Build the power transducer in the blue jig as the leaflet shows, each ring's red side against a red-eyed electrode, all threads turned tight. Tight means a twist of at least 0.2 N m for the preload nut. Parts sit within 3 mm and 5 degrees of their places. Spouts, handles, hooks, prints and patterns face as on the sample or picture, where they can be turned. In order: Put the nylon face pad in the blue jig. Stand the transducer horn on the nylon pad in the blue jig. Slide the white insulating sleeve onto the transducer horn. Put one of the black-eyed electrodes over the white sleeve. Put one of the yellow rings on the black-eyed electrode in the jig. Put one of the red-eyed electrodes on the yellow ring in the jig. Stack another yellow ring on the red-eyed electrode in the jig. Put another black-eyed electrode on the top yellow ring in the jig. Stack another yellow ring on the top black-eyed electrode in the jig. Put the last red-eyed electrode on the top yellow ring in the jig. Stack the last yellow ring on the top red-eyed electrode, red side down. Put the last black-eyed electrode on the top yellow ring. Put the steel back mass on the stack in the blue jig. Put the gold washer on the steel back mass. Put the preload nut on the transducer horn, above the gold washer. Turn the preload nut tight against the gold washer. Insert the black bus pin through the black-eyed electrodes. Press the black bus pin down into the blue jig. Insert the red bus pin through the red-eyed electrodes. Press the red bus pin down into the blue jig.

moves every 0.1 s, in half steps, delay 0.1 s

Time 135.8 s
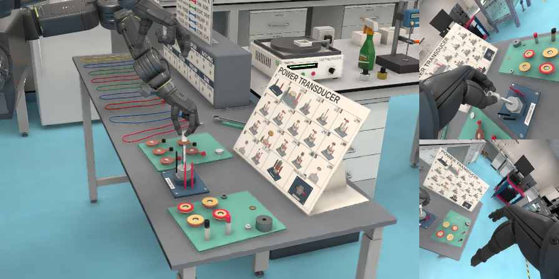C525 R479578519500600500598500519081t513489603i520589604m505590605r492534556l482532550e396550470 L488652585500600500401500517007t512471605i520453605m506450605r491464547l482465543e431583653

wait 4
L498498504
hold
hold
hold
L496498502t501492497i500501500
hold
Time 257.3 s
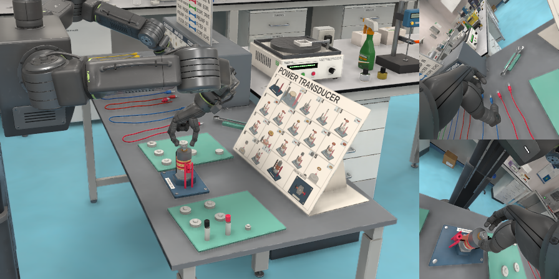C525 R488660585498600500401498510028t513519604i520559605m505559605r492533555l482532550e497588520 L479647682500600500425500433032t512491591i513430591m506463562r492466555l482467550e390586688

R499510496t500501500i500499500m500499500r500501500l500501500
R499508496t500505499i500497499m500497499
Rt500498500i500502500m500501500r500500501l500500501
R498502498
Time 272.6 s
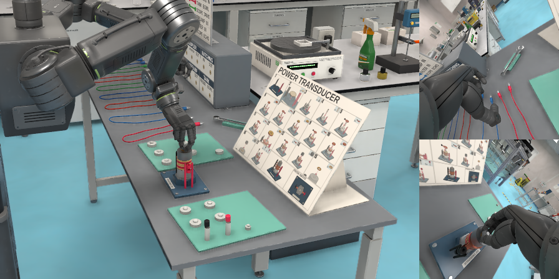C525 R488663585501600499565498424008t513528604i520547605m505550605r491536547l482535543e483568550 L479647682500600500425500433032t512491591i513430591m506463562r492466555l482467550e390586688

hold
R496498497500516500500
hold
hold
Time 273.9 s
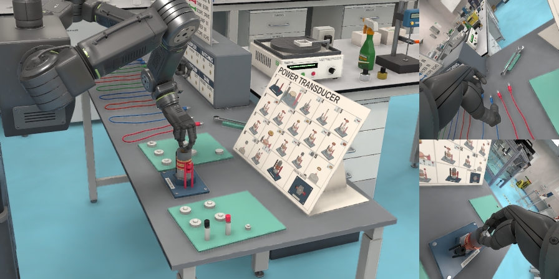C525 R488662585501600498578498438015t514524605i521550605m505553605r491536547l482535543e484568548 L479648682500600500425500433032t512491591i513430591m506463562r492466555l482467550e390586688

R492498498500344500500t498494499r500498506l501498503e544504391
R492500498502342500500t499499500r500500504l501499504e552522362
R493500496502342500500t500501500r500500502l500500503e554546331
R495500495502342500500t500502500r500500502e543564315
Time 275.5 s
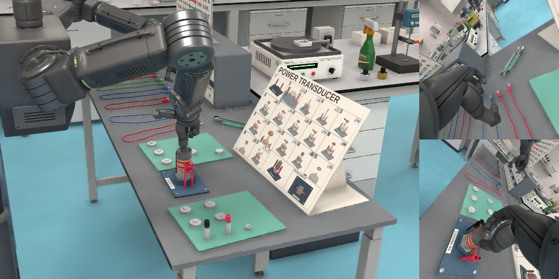C525 R487663585499600501493499600027t512519604i520558605m505559605r491534555l482533550e492567509 L479648682500600500425500433032t512491591i513430591m506463562r492466555l482467550e390586688

R498498500502468498500e517568455
R495498495502466502500
R497498493502466502500
R497498495502466502500
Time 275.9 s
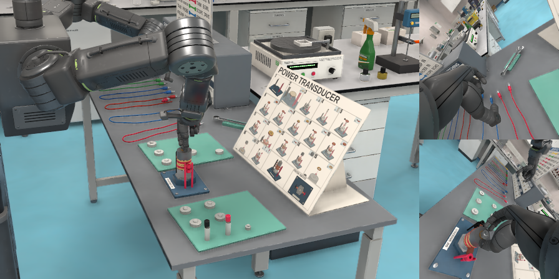C525 R488662586500600501479499598027t512519604i520558605m505559605r491534555l482532551e494574504 L479647682500600500425500433032t512491591i513430591m506463562r492466555l482467550e390586688

R496500497500466500500
R496500497500466500500
R498500498500466500500
R498500498500444500500
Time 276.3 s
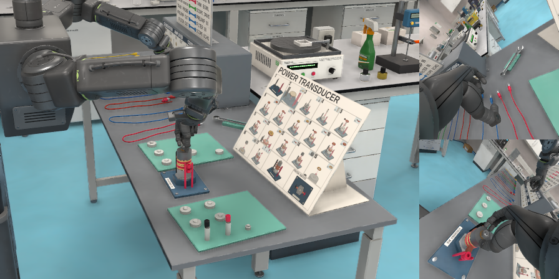C525 R488662585500600501461498592027t512519604i520558605m505559605r491534555l482532551e495584499 L479647682500600500425500433032t512491591i513430591m506463562r492466555l482467550e390586688

R501500496500410500500e510560533
R499498496500376500500
R498498498502356502500e512542602
R498496500502360502500e506522611
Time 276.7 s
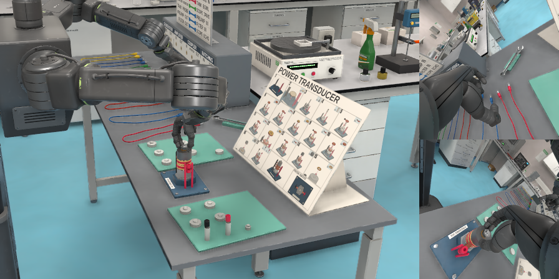C525 R488663585500600500429500570027t512519604i520558605m505559605r491534555l482532551e497593502 L479647682500600500425500433032t512491591i513430591m506463562r492466555l482467550e390587688

R498496502502380502500e502492613 Le506496499
R496496499500414502500e497478587
hold
R498498498
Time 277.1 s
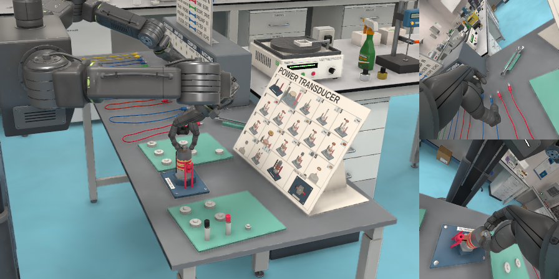C525 R488662585498600500401498511027t512519604i520558605m505559605r491534555l482532551e498594518 L479648682500600500425500433032t512491591i513430591m506463562r492466555l482467550e390586688

R500498498500492500500
R501500496
hold
Rm500499500
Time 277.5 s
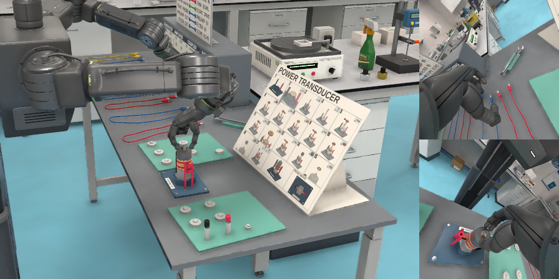C525 R488662585498600500400498501027t512519604i520558605m505559605r491534555l482532551e497592521 L479647682500600500425500433032t512491591i513430591m506463562r492466555l482467550e390587688

Rt500505500i500495500m500494500
hold
Ri500495500m500494500
Rt500504500i500495500m500494500
Rt500503500i500495500m500494500
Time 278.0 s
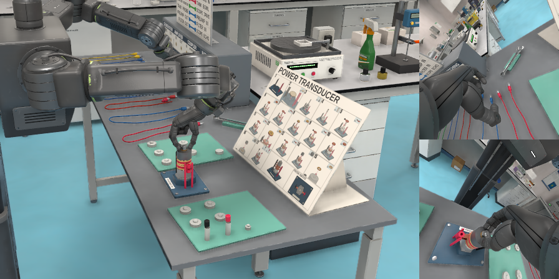C525 R488662585498600500400498501016t512524604i520553605m505552606r491534555l482532551e497592521 L479647682500600500425500433032t512491591i513430591m506463562r492466555l482467550e390587688

Rt500503500i500495500m500499499
Ri500495500m500500499
Rt500499500i500494500
Rt500503499i500498499m500496499
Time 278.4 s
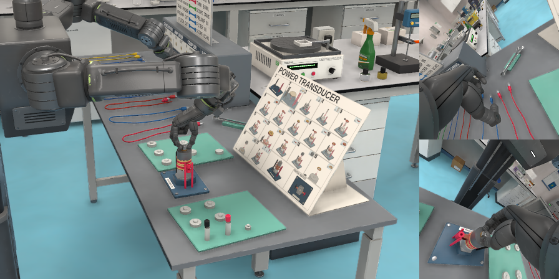C525 R488662585498600500400498501012t513526605i520549606m505551606r491534555l482532551e497592521 L479647682500600500425500433032t512491591i513430591m506463562r492466555l482467550e390587688

Rt501509498i499497498m500494498r500500499l501501498
Rr500500497
Rt501510497i499496498
R498498498500510500500t501510497i499495498m499494498l501500498
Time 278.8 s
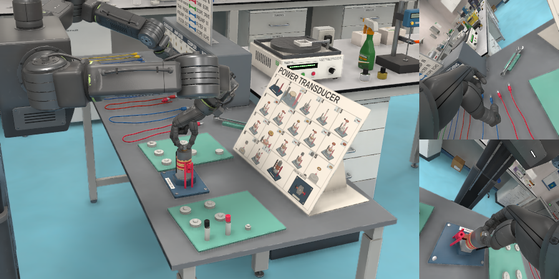C525 R488662585498600500400498501010t513527604i520548605m506550605r491534553l482533549e497592521 L479647682500600500425500433032t512491591i513430591m506463562r492466555l482467550e390587688

R498498498500528500500r500500498
R498498498500560500500r500500498l500500498e502494449
R498500498500596498500t501510497m500493497r500500498l500500498e501484425
R496500497500622498500r500500498l500500498
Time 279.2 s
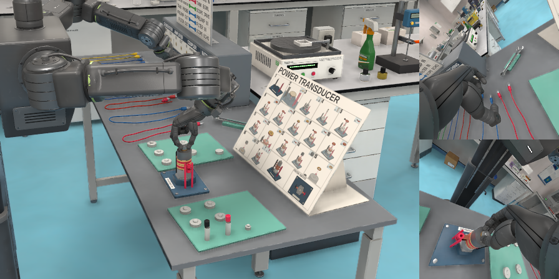C525 R488662585498600500401498513009t513527604i520548605m505550606r492534552l483533547e498592518 L479647682500600500425500433032t512491591i513430591m506463562r492466555l482467550e390587688

R498500498502638500500t501511496i499495498r500500498e491456404
R498498498502644500500t501513496i499494498m499492497r500501498l500500498e486448416
R498498502504646501500r500501498e480396469
R496498501504624501500t501513496m499492496l500501498
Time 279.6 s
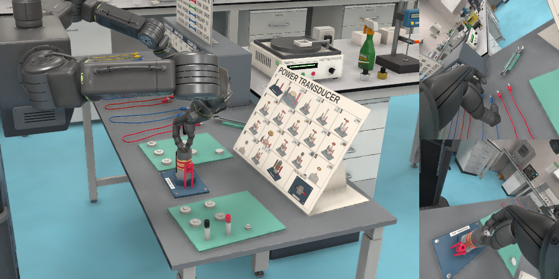C525 R488663585500600500431500572009t513528604i520547605m506550605r492534549l482533545e497586505 L479647682500600500425500433032t512491591i513430591m506463562r492466555l482467550e390586688

R498496498506592501500r500501498
R503498496504560501500e475408552
R499498496502540502500e483448533
R495498495499530504500e496492499
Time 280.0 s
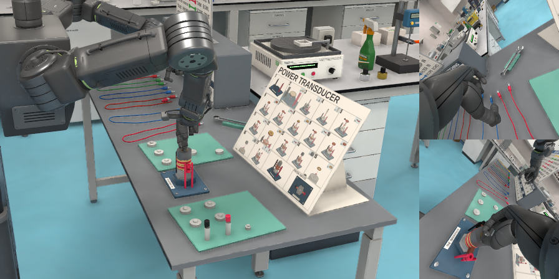C525 R488663586501600501483499599008t513527604i520547605m505550605r492536547l482534543e492566510 L479648682500600500425500433032t512491591i513430591m506463562r492466555l482467550e390586688

R495498497502528502500e509530467
R498498498502530500500
R500498498502532498500
R500498498502532498500
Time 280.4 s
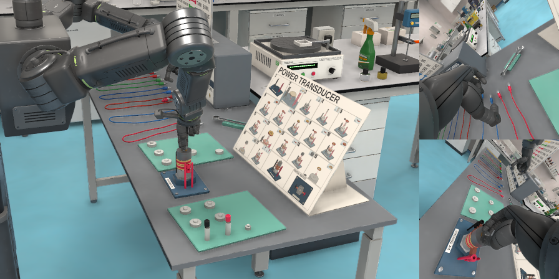C525 R487663585499600501498499600008t513528604i520547605m505550605r492536547l482534543e494572504 L479647682500600500425500433032t512491591i513430591m506463562r492466555l482467550e390586688

R500498498502532498500
R498500498500554500500
R500500498500588500500e510588482
R500500498500620498500
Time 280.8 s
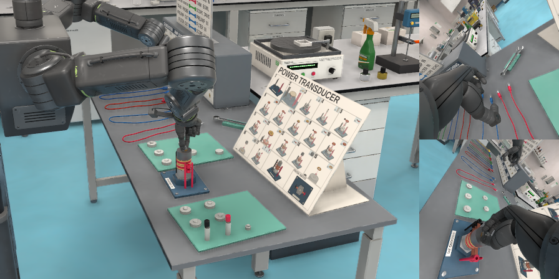C525 R487663586500600501514499599008t513528604i520547605m505550605r492536547l482534543e495580498 L479647682500600500425500433032t512491591i513430591m506463562r492466555l482467550e390586688

R502498498502638498500e514570554
R500498500503646496500e514526605
R500498500502646498500e505468650
R500498500501646496500e484404691
